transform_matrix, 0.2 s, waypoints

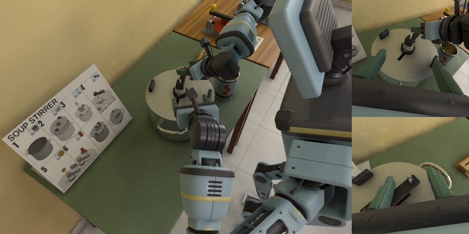R 550 -45 228, 78 -26 -57, -33 -95 0, 60. L 444 158 303, 54 -73 -42, -80 -60 0, 86. Base. Camera 254 633 906, 27 -53 -80, -89 -45 0
right matrix: 0.537 -0.325 0.778 0.550 -0.189 -0.946 -0.265 -0.045 0.822 -0.004 -0.570 0.228; gripper: 0.060
left matrix: 0.250 -0.801 0.544 0.444 -0.338 -0.598 -0.726 0.158 0.907 -0.002 -0.421 0.303; gripper: 0.086
base: 0.000 0.000 0.000

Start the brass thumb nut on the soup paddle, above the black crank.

right matrix: 0.537 -0.325 0.778 0.550 -0.188 -0.946 -0.266 -0.045 0.822 -0.004 -0.569 0.229
left matrix: 0.250 -0.801 0.544 0.444 -0.338 -0.599 -0.726 0.157 0.907 -0.002 -0.421 0.302; gripper: 0.068
